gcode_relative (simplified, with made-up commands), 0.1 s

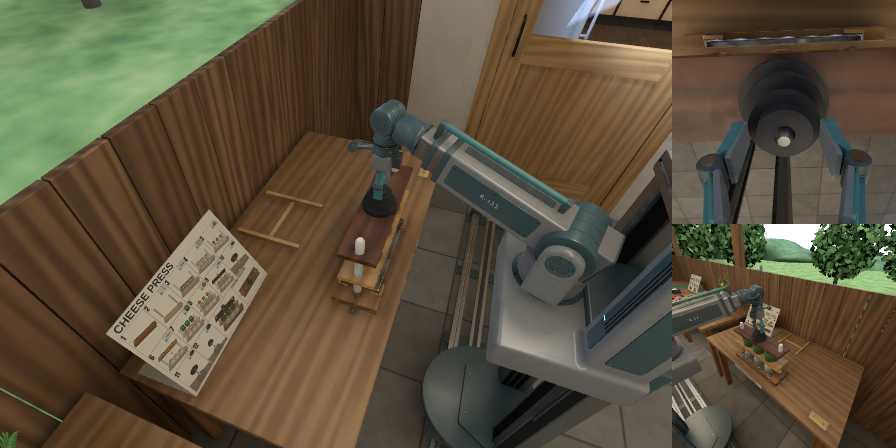R 504 -150 318, 0 0 -100, 0 -100 0, 62. Base. Camera 331 652 1030, 25 -64 -73, -93 -36 -1

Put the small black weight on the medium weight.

G91 G1 X0.0 Y0.0 Z8.4
